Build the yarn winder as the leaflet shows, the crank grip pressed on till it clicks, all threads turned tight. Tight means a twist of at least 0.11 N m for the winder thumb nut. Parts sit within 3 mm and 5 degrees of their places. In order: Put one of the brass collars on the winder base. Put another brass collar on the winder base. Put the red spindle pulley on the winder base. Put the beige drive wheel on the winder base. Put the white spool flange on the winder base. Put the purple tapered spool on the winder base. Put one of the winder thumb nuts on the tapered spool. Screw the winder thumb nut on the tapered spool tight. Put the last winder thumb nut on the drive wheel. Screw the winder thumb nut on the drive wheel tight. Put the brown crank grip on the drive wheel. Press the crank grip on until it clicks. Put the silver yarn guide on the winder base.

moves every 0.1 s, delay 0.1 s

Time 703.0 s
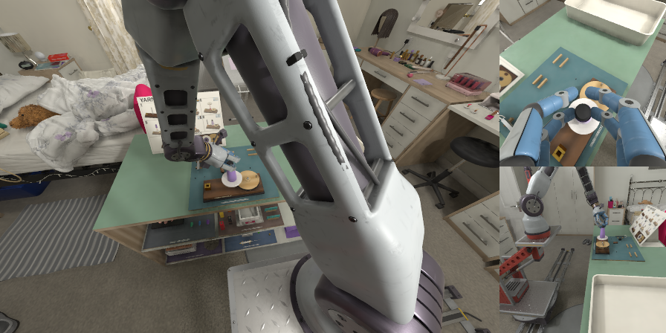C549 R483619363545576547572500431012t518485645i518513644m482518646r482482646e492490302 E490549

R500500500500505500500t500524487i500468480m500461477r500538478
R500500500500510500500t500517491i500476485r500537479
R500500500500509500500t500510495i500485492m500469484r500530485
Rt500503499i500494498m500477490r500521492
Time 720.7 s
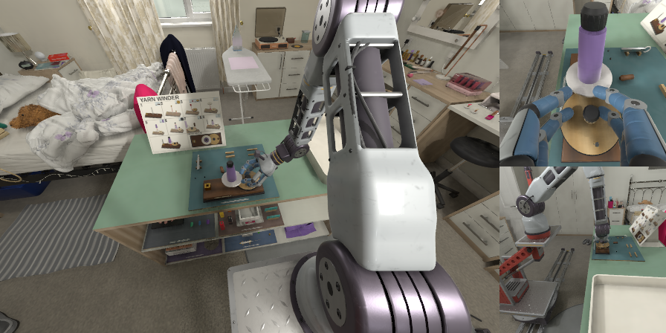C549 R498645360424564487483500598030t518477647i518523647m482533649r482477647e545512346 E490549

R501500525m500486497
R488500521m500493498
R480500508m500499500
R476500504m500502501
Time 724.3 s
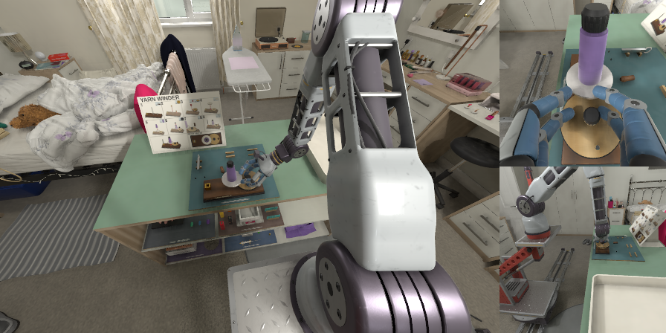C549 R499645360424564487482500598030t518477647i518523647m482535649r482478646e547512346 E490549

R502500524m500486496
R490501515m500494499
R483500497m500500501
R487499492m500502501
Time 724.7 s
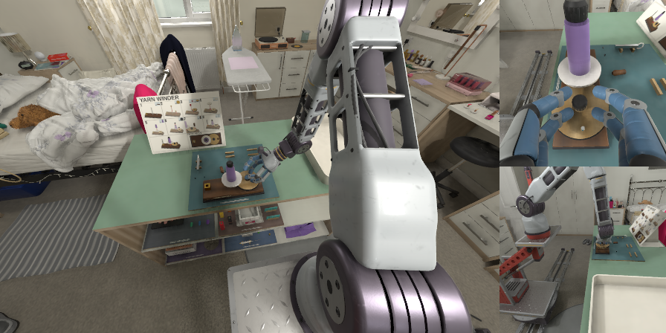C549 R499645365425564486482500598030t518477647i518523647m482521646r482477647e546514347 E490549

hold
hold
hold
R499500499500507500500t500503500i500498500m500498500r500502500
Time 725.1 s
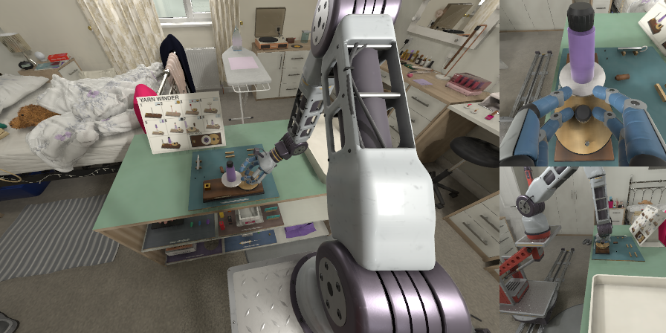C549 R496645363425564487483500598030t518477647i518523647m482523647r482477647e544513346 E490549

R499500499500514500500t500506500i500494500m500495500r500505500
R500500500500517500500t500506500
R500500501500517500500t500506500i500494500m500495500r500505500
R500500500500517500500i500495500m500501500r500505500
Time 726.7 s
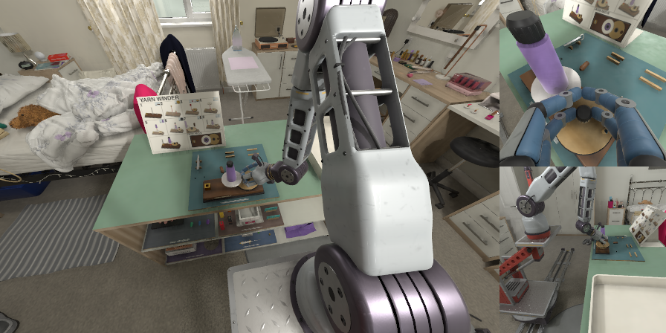C549 R496645365436564543556500583000t518493643i518505642m482519647r482484646e535510343 E490549

R500500500500506500500t500500501i500501500m500486495r500511496
R500499499500510500500t500493502i500509503m500495498r500502499
R500500499500508500500
R500500500t500497501i500504502m500491497r500505499
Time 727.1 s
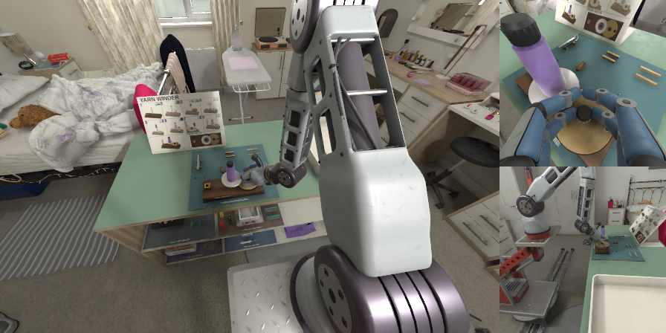C549 R496645365441564549564500577006t518488645i518511644m482520647r482483645e532510343 E490549

Rt500506498i500493498m500483494r500513496
Rt500515494i500481491m500473488r500524490
Rt500496500i500501500m500491496r500508496
Rt500484503i500513504m500508500r500492499
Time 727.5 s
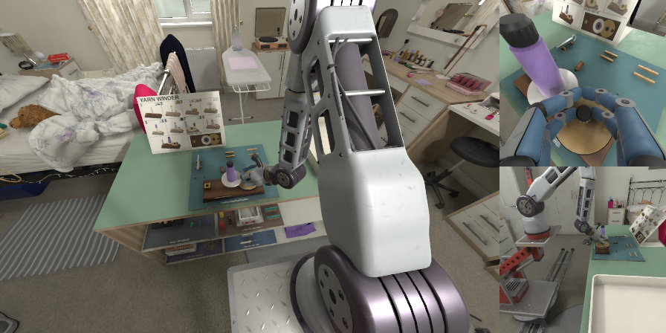C549 R496645365441564549564500577000t518492643i518505642m482519647r482484645e532510343 E490549

Rm500510500r500493499
Rt500491502i500513503m500510500r500492499
Ri500508501m500503500r500494501
Rm500497500r500498502
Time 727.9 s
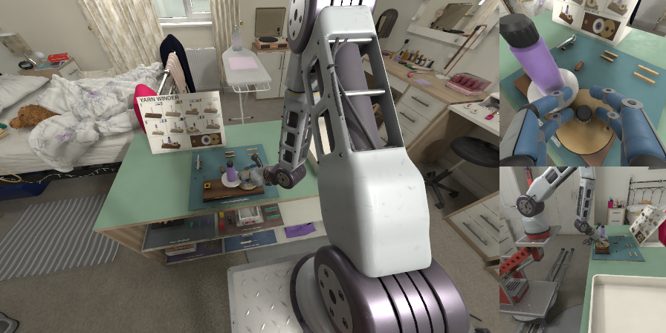C549 R496645365441564549564500577027t518478646i518520646m482528647r482476644e532510343 E490549

Rm500495500r500501502
Rm500496500
hold
hold
R500500500500493500500
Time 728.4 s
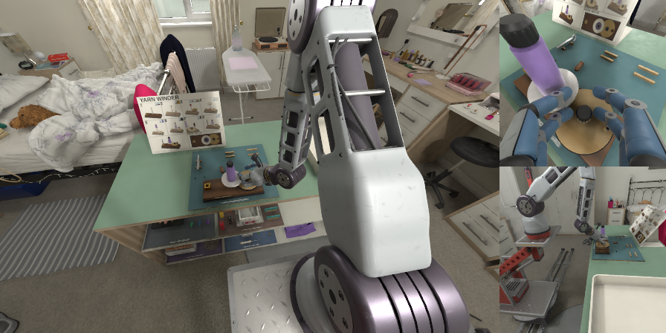C549 R496645365441564549564500577029t518477646i518523647m482524647r482477646e532510343 E490549

R500500500500486500500
R501500501500483500500
R501500501500483500500
R501500501500483500500
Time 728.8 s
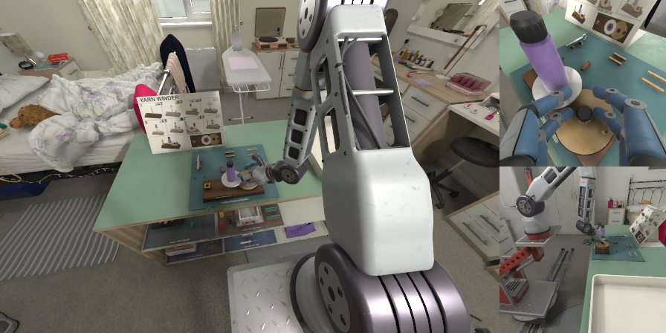C549 R496645365433564537548500588029t518477646i518523647m482523647r482477646e539510344 E490549

R500500500500483500500
R500500500500484500500
R500500501500484500500
R501500501499483500500
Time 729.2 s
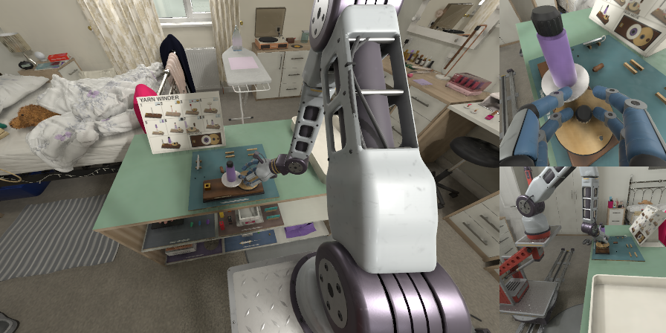C549 R496645364426564520525499597029t518477646i518523647m482523647r482477646e543510344 E490549

R500501500499483500500
R500501500500483500500
R500500500500483500500
R500499501500484500500
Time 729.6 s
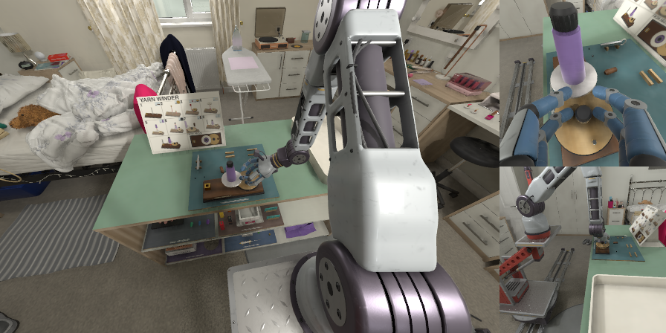C549 R496645364423564503503500600029t518477646i518523647m482523647r482477646e544511345 E490549

R499500500500485500500
R491501494500490500500
R485500489
R496500489
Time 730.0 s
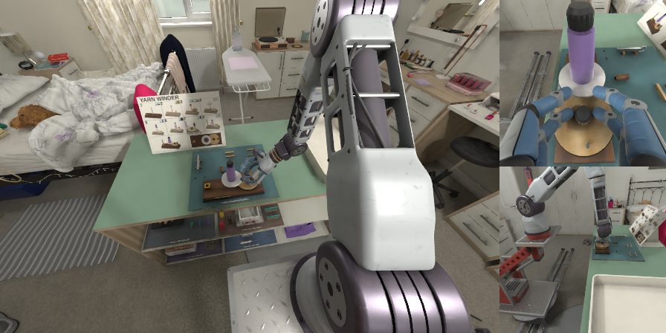C549 R495645363424564487483500599029t518477646i518523647m482523647r482477646e542513346 E490549

R514500493
R524500494
R525500496m500494498
R512500509m500488496
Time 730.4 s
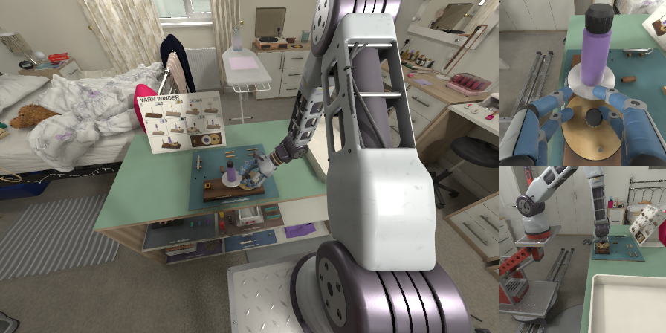C549 R497645359424564486482499598029t518477646i518523647m482533649r482477646e545512346 E490549

R494500521m500486496
R488500516m500489497
R492500503m500498500
R497500499m500502501
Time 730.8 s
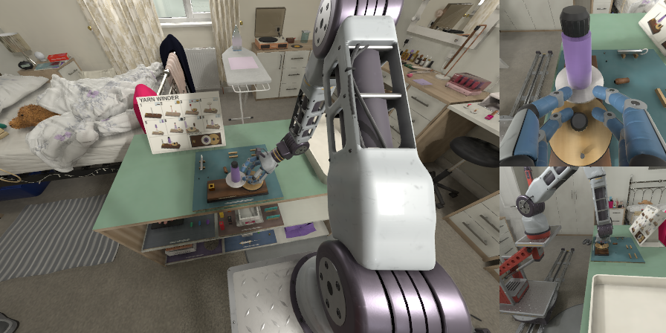C549 R497645364424564486482500598029t518477646i518523647m482520645r482477646e544513346 E490549

R499500499
Rm500503501
hold
R501500500t500501500i500498500m500499500r500501500
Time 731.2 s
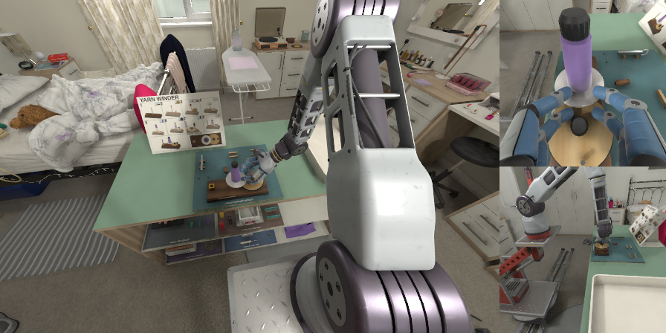C549 R496645363424564487482500598029t518477646i518523647m482522646r482477646e544513346 E490549

R509500499500501500500t500505500i500495500m500495500r500504500
R516500498500502500500r500508500
R512500498500502500500t500505500i500495500m500495500r500509500
R504501499500502500500t500505500i500495500m500495500r500499500
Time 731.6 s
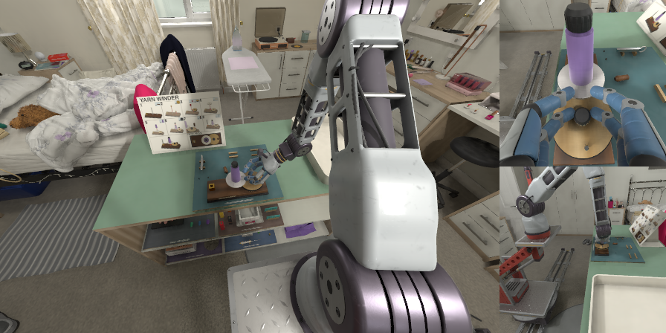C549 R501645363424564488485500599020t518482646i518518647m482519647r482482647e547513346 E490549

R501501500500502500500t500505500i500495500m500499500
R500500500500502500500t500502499i500495498m500493498r500507498
R500500500500503500500t500509495i500486493m500482492r500520493
Rt500515492i500476487m500471486r500530487
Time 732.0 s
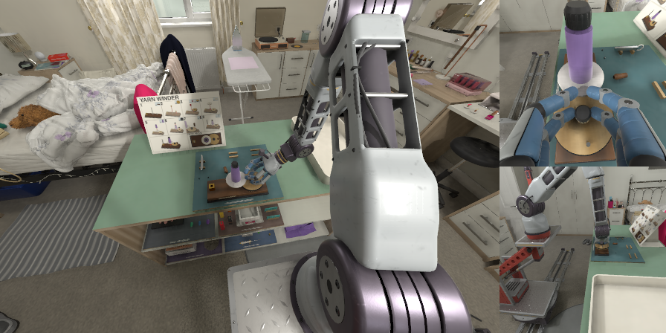C549 R501645363424564491487500599010t518487646i518513645m482518647r482482646e548513346 E490549

R500500500500502500500t500516491i500477487m500468483r500532484
R500500500500503500500t500510496i500486493m500471486r500529486
R500500500500503500500t500502499i500496499m500480492r500520492
R500500500500502500500t500495502i500506503m500490497r500509497
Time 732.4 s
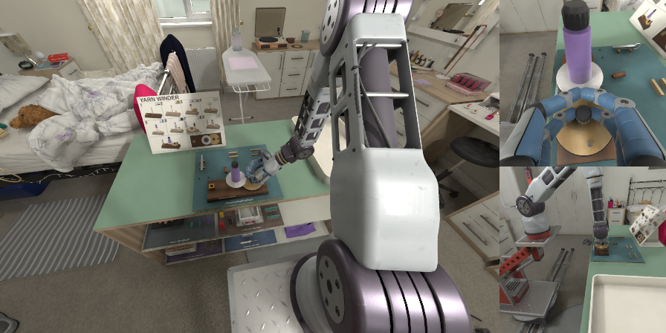C549 R501645363423564493491500600000t518493643i518504641m482518647r482484646e548513346 E490549

R500500500500502500500t500492502i500510504m500495498r500505499
R500500500500503500500r500505499
R500500500500503500500t500504498i500496497m500484493r500516494
R500500500500502500500t500515493i500479489m500470486r500529486
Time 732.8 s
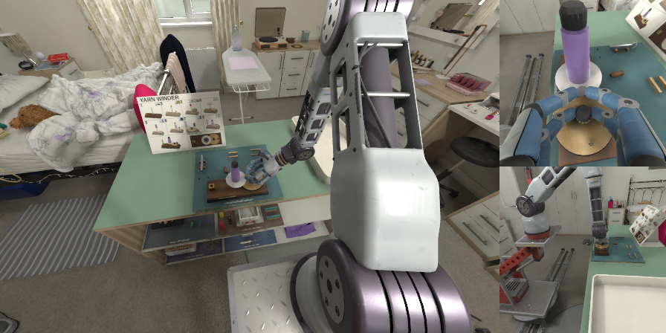C549 R501645363423564496495500600010t518485645i518512645m482519647r482483646e548512346 E490549

Rt500523488i500469480m500460476r500539477
R500500501500501500500i500476485m500460476r500539477
R500500501500502500500t500511494i500485491m500467482r500531483
Rt500504498i500494497m500476489r500523490
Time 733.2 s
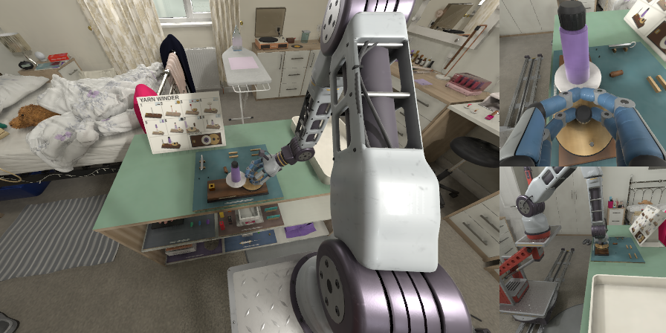C549 R501645363423564497496500600000t518493642i518503640m482518646r482484646e548512346 E490549

Rt500497501i500504502m500486495r500513496
R500500500500501500500t500490503i500512505m500495498r500504499
hold
R500500500500501500500t500498501i500502501m500488496r500511497
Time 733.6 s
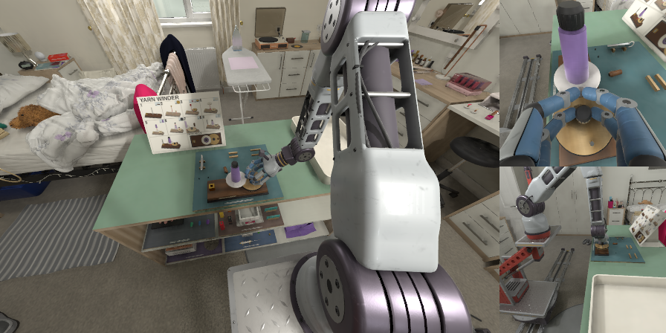C549 R501645363423564498498500600011t518485645i518512645m482519647r482483646e548512345 E490549

Rt500514494i500482491m500473488r500526488
R500500500500501500500t500524487i500468480m500461477r500538477
Rt500521489i500472482m500460476r500539476
R500500500500502500500t500513493i500482489m500463479r500536480
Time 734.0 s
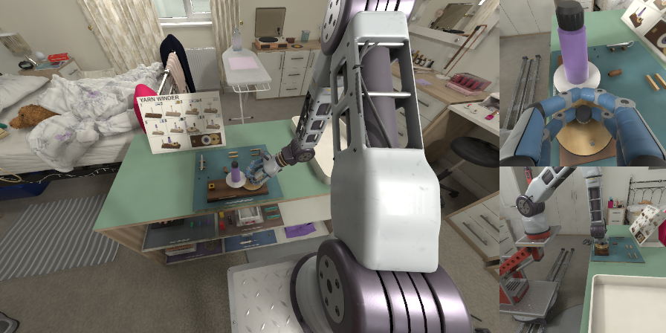C549 R501645363423564499499500600000t518493641i518503640m482518646r482484645e548512345 E490549

R500499500500507500500t500506497i500491495m500471486r500527487
R500499500500512500500t500499500i500499500m500480492r500518493
R500500500500511500500t500493503i500509504m500490497r500508498
R500500500500495500500t500490503i500513505m500494498r500504499
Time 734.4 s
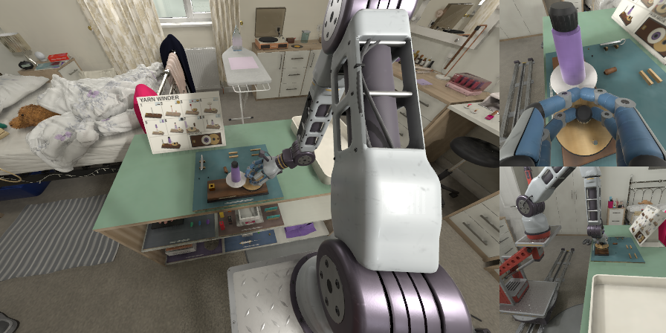C549 R501645363424564509511500599000t518490643i518505641m482519647r482484646e548511345 E490549

Rt500492502
Rt500497501i500506502r500505499
Ri500501501m500494498
Rt500502501i500499500
Rt500488501i500513501m500510500r500491500
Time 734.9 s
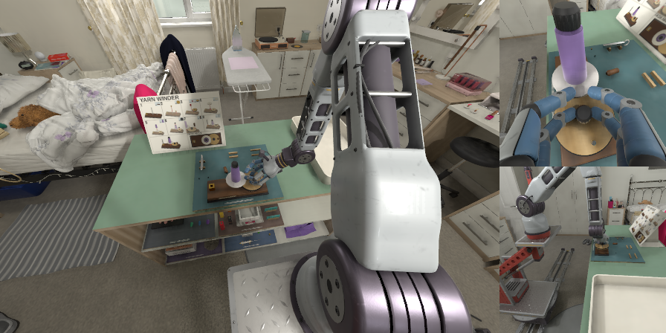C549 R501645363423564503503500600016t518483645i518515646m482519647r482483646e548511345 E490549

Ri500512501m500509499r500492499
Ri500512501m500509499r500493498
Rm500506500r500492500
Ri500502500m500502500r500495501
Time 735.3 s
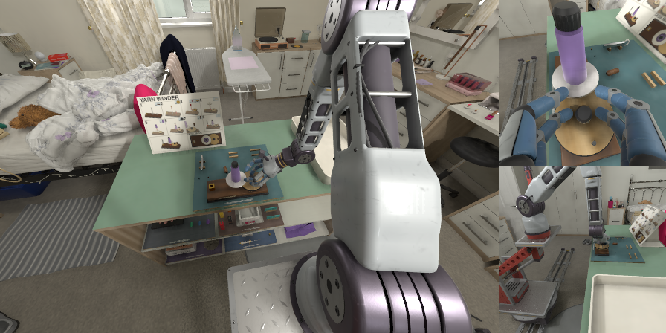C549 R501645363423564503503500600040t518471646i518528647m482529646r482475645e548511345 E490549

Rt500501500m500499500r500497501
Rr500500501
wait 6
R499500500
hold
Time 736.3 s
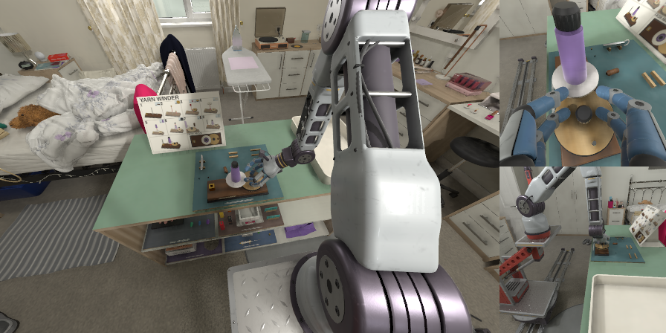C549 R500645363423564503504500600040t518472646i518528647m482528646r482472646e548511345 E490549

hold
hold
R501499500500501500500t500502500i500497500m500498500r500503500
R501499501500502500500t500505500i500494500m500494500r500506500
R500499501500503500500t500508500i500491500m500491500r500509500
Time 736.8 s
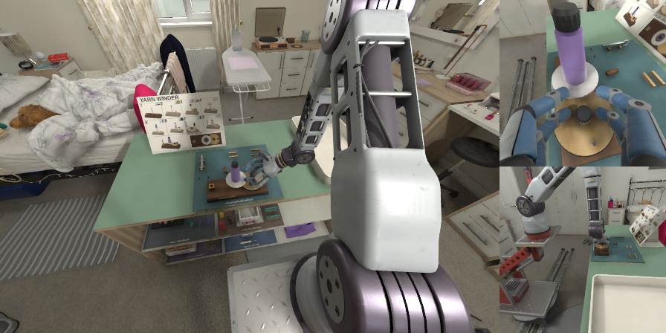C549 R501645363423564503505500600037t518473646i518527647m482527646r482473646e548511345 E490549

R500500500t500510500i500489500m500489500r500511500
R500500499500502500500t500505500i500495500m500495500r500505500
R500500500500503500500t500506498i500489496m500489496r500511496
Rt500514494i500478489m500476489r500524489
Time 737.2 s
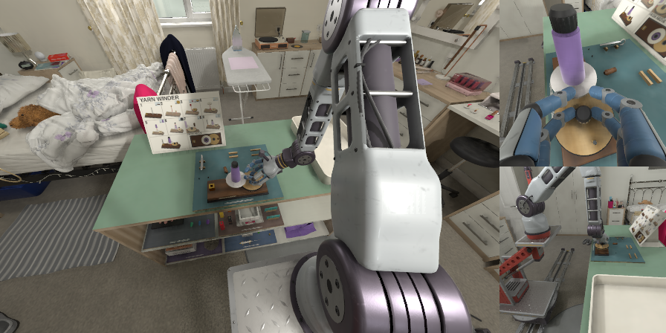C549 R501645363423564506508500600018t518483646i518517647m482519647r482481647e548511345 E490549

R500500500500502500500t500523488i500467480m500463479r500536479
R501500500500503500500t500520489i500472483m500462478r500538478
Rt500512493i500483491m500466481r500534481
R501500500500502500500t500505497i500493497m500474488r500526488
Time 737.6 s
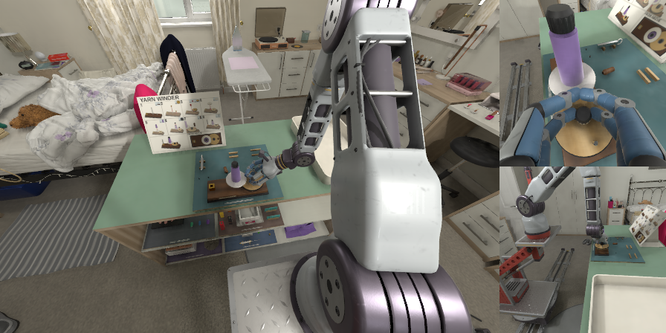C549 R500645363424564509512500599000t518492642i518502639m482517646r482483645e548511345 E490549

R501500500500503500500t500499500i500502501m500483493r500516493
R501499500500503500500t500492503i500511505m500493498r500507498
R501499500500502500500t500490503i500515505m500498499r500502499
R501500500500502500500t500496501i500506502m500490496r500509497
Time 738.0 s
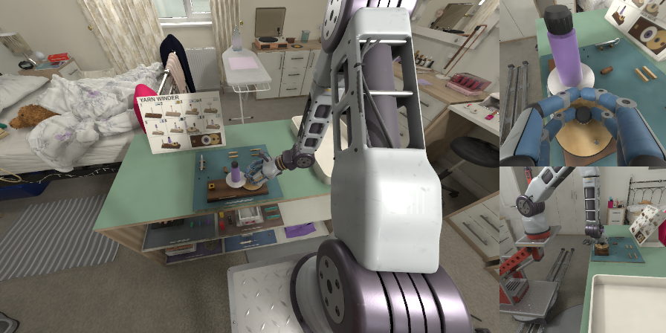C549 R500645363424564512515500599009t518485644i518510643m482519646r482482646e548511344 E490549

R501500500500503499500t500511495i500485492m500475488r500525489
R501500500500503499500t500523488i500469481m500462478r500538478
R501500500500503500500m500462478r500538478
Rt500511494i500485491m500466481r500534481
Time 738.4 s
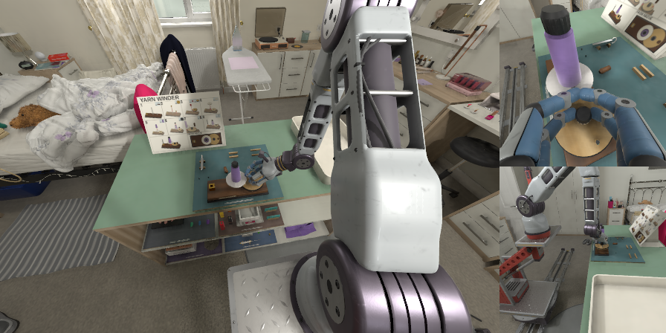C549 R500645364425564514519500598000t518492641i518502638m482517646r482483645e547510344 E490549

R502500499500502500500t500504498i500494498m500474488r500525488
R502500499500503500500t500498501i500503502m500483493r500516494
R502500499500503499500t500491503i500512505m500493498r500506498
R501500500500502499500t500489504i500515506m500497499r500502500
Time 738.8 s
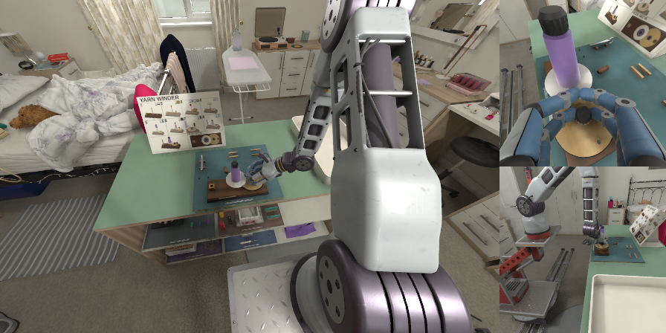C549 R500645364425564517522500598000t518490642i518504640m482518646r482483646e547510344 E490549

R501500500500503500500t500496501i500506502m500490496r500509497
R501500500500505500500t500512495i500485493m500475488r500525489
R501500499500506500500t500524488i500469481m500462478r500538478
R501500499500507500500i500473483m500462477
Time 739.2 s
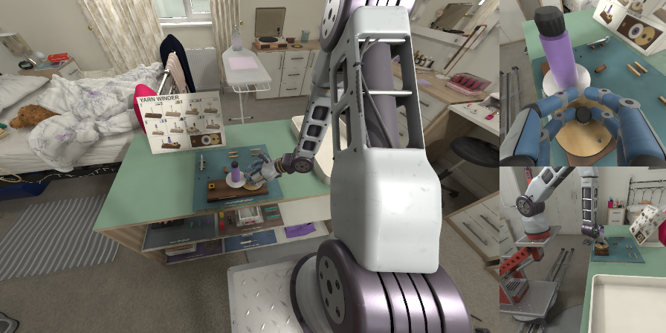C549 R500645364426564522528500596000t518492641i518503639m482518646r482484645e547510344 E490549

R501500499500507500500t500511494i500485491m500465480r500533481
R502499499499507499500t500504498i500494497m500474487r500524488
R502499499499507499500t500497501i500503502m500483493r500515494
R502500499500506500500t500490504i500512506m500493498r500505499
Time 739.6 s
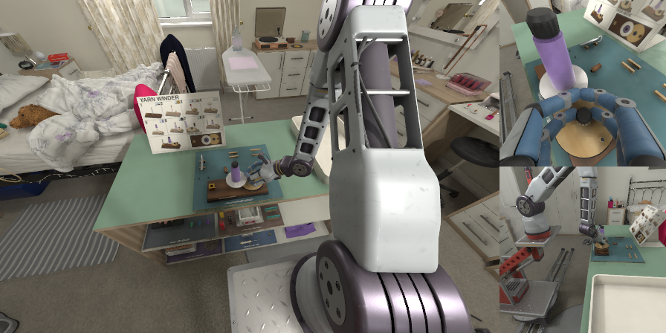C549 R500645364429564529538500593000t518491641i518503639m482518647r482485645e545510344 E490549

R502500499500504500500t500488504i500515506m500497498r500501500
R502500500500503499500t500496502i500506503m500489496r500507498
R501500500500503500500t500512495i500484492m500473488r500523490
R501500499500503500500t500524488i500468481m500461477r500536479
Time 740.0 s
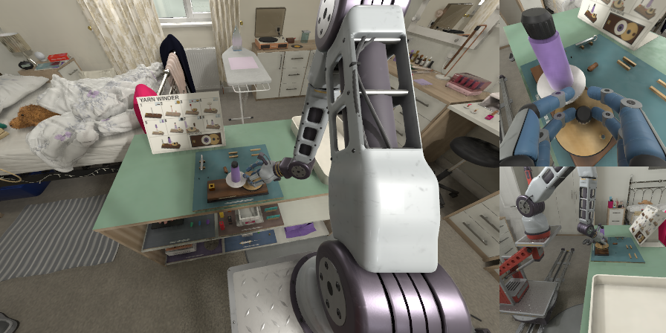C549 R501645364430564533542500591008t518486644i518510643m482519647r482483645e544510344 E490549

R501500499499503500500t500521489m500461476r500537478
R501500499499504500500t500511494i500485491m500465480r500533481
R501499499500506500500t500504498i500494497m500473487r500524489
R501499498500507499500t500497501i500503502m500482493r500515494
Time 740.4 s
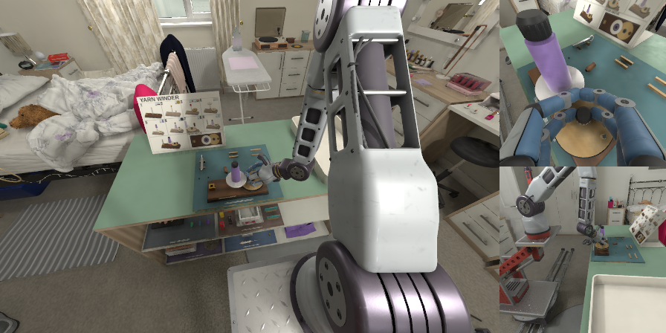C549 R500645364432564536547500588000t518491641i518502639m482518646r482484645e543510344 E490549

R501500499500507499500t500491503i500512505m500492497r500505498
R501500499500506500500t500489504i500516506m500496498r500501500
R501500499500504500500t500496502i500506503m500489496r500508498
R500500500500503500500t500512496i500485493m500473488r500523490
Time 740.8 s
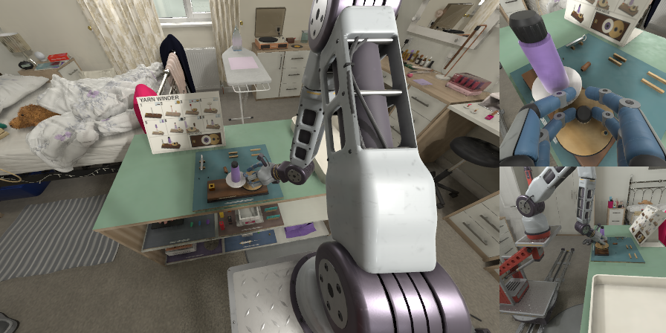C549 R501645364435564542554500584017t518482645i518514644m482520647r482483645e541510344 E490549

R500500500500503500500t500524488i500468481m500461477r500536479
Rt500521489m500461477r500536479
R500499499500502500500t500511494i500485491m500465480r500533482
R500499499499505500500t500504498i500494497m500473487r500524489
